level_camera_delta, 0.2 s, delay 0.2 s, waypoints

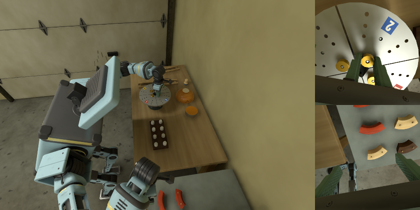R -36 744 184, 1 100 0, 15 0 -99, 110. L 6 829 860, 0 100 0, -32 0 -95, 25. Base. Camera 1769, 0 74 67, 100 0 0

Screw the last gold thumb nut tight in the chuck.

R500500500500500501500 L500500500499478500508 B500500500
